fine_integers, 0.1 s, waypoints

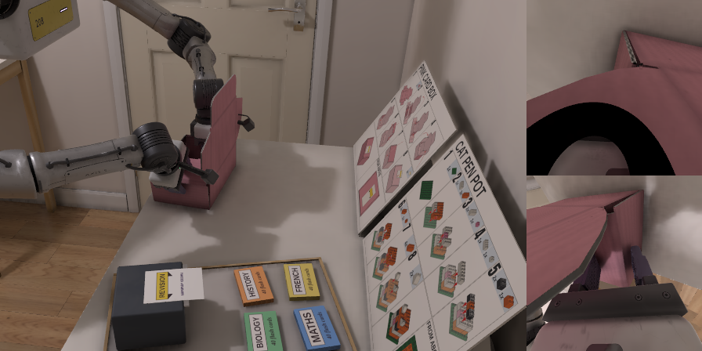R 442 -226 878, 7 65 -75, -9 -75 -66, 50. L 468 -14 820, 0 0 -100, -12 -99 0, 9. Base. Camera 728 -1199 1473, -9 86 -51, 99 12 3
44245,-22584,87761,-24207,1408,-467,5010,46782,-1375,81997,31341,-1840,71,928,0,0,0

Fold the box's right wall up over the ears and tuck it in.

44315,-21219,87072,-26517,1480,-353,4991,46562,-1375,81530,31262,-1699,1,830,0,1,0
